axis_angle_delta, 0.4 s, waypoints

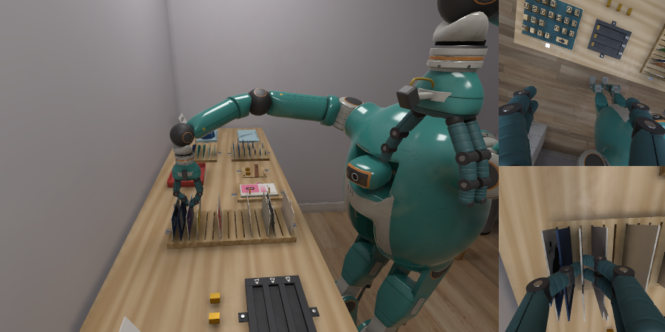R 624 -257 101, -2 0 -100, -97 25 2, 0, tips 0 -7 145, 12 7 146, -12 6 146. L 328 292 407, 0 0 -100, 0 -100 0, 126, tips 0 75 145, 12 -74 147, -12 -74 147. Base. Camera 707 560 580, -31 -86 -40, -94 34 0

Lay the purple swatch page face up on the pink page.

right position: -0.3 -1.6 9.2; rotation: 0.20 0.98 0.02 0.5; thumb: 0.0 1.4 -0.7; index: 0.0 -1.2 -0.5; middle: 0.0 -1.2 -0.5
left position: 0.0 0.0 0.0
base: 0.0 0.0 0.0
